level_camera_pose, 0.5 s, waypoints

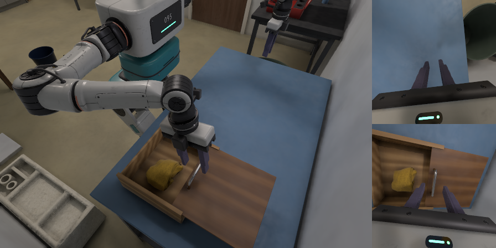R 29 547 287, 17 98 -10, 85 -20 -49, 56. L 396 568 902, 0 100 0, 59 0 80, 30. Base. Camera 705, 0 78 62, 100 -1 0
R507637322517598490585480451056 L599642476500600500559500580030 B500500500

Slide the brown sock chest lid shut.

R509648321517598490585480451040 L599642475
